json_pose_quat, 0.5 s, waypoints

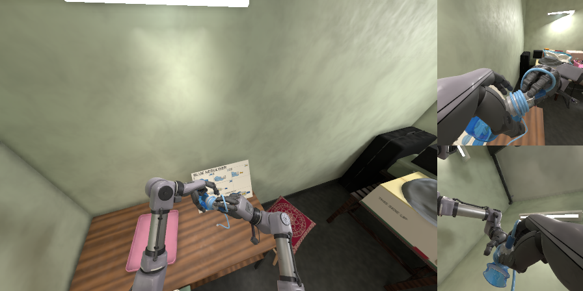R 542 40 460, 19 97 -17, -4 18 98, 26, tips 20 27 125, 22 69 126, 5 68 126, -12 43 56, -28 40 51. L 564 79 454, -18 -57 -80, -85 50 -16, 72, tips 15 -3 124, 24 -90 125, 5 -90 125, -11 -40 66, -27 -38 60. Base. Head 6 40. Camera 245 9 1028, 76 8 -64, 10 -99 0
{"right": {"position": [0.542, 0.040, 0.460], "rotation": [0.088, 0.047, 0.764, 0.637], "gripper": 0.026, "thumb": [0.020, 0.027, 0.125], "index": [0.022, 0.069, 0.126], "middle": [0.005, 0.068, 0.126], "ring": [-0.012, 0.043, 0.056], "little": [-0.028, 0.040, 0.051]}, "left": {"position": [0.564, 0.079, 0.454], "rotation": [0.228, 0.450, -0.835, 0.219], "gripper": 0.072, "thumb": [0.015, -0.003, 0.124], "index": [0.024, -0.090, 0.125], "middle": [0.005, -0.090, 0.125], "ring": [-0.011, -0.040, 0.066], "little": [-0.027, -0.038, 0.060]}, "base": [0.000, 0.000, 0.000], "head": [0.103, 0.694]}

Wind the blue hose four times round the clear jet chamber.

{"right": {"position": [0.542, 0.041, 0.465], "rotation": [0.076, 0.074, 0.801, 0.588], "gripper": 0.011, "thumb": [0.022, 0.075, 0.100], "index": [0.020, 0.046, 0.117], "middle": [0.005, 0.045, 0.115]}, "left": {"position": [0.564, 0.079, 0.455], "rotation": [0.229, 0.450, -0.835, 0.219], "thumb": [0.015, -0.004, 0.124], "index": [0.025, -0.090, 0.125], "little": [-0.027, -0.038, 0.059]}, "head": [0.101, 0.694]}
